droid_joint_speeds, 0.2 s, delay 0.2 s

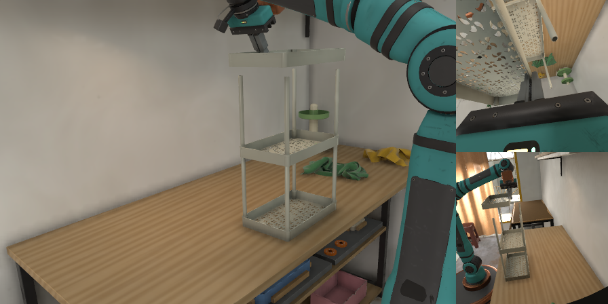R joints 18 -9 82 -32 101 74, 477 -256 492, -9 -52 -85, 99 -17 0, 2. Base. Camera -16 685 518, 53 -81 -26, -84 -54 -4

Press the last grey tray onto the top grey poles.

[0.36, 0.04, -0.13, 0.18, -0.41, -0.12, 1.00, 0.000, 0.000, 0.00]
